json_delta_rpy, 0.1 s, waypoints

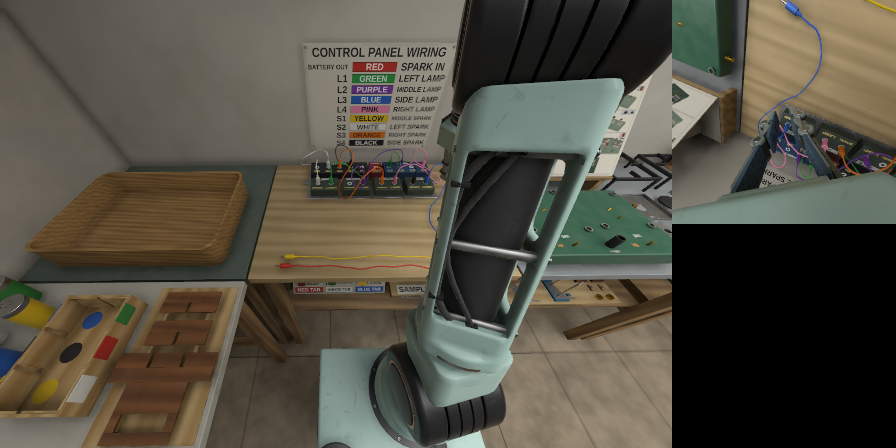R 538 -202 167, 22 -24 -94, -50 80 -32, 21. Base. Camera -2 135 565, 65 0 -76, -1 -100 0

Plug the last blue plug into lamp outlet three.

{"arm": {"position": {"x": -39.6, "y": -0.2, "z": -7.9}, "rotation": {"roll": -7.3, "pitch": 8.8, "yaw": 7.3}, "grip": 0.16}, "base": {"forward": -0.3, "left": 0.3, "turn_left": 0.0}}
